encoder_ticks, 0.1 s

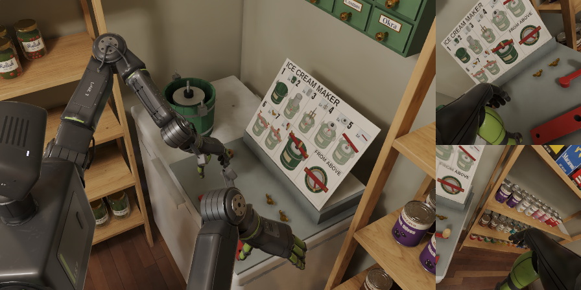R joints 101 25 -77 98 -113 95 -111, 524 -53 1112, 0 0 -100, 100 0 0, 96, tips 15 -12 123, 21 106 124, 4 106 125, -13 107 122, -28 104 102. L joints -31 124 25 132 64 -67 101, 422 318 992, 0 2 -100, -87 -49 -1, 65, tips 15 -6 124, 21 -87 125, 4 -86 126, -13 -87 122, -27 -89 109. Torso joints 405. Base. Camera 384 -481 1852, 5 72 -69, 100 -7 0
3192,2332,1178,3162,758,3126,786,96,15,-12,123,21,106,124,4,106,125,-13,107,122,-28,104,102,1695,3455,2332,3546,2775,1291,3202,65,15,-6,124,21,-87,125,4,-86,126,-13,-87,122,-27,-89,109,405,0,0,2048

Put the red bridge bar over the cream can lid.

3193,2332,1178,3163,759,3127,787,96,15,-12,123,21,106,124,4,106,125,-13,107,122,-28,104,102,1548,3581,2413,3545,2726,1308,3365,65,15,-6,124,21,-87,126,4,-86,126,-13,-87,122,-28,-88,110,405,0,0,2048
